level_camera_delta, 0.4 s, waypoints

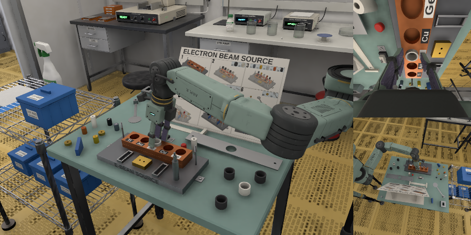R -91 521 803, -19 97 13, -54 0 -84, 41. Base. Camera 595, -2 49 87, 100 5 0

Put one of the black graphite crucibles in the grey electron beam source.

R533471482498500497505 B500500500
